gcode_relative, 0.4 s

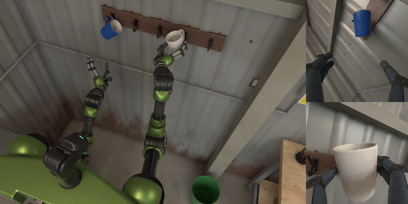R 780 -129 1565, 94 -25 24, -32 -90 30, 68, tips 0 -42 145, 12 43 147, -12 43 147. L 704 279 1354, 77 44 46, 62 -36 -70, 112, tips 0 66 145, 12 -64 147, -12 -63 147. Camera -112 -290 2333, 56 16 -81, 33 -94 4

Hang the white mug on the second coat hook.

T1 G91 G1 X-2.5 Y43.0 Z1.9 A12.7 B-0.6 C11.0 S53.3
T2 G91 G1 X0.0 Y0.0 Z0.0 A0.0 B0.0 C0.0 S112.5
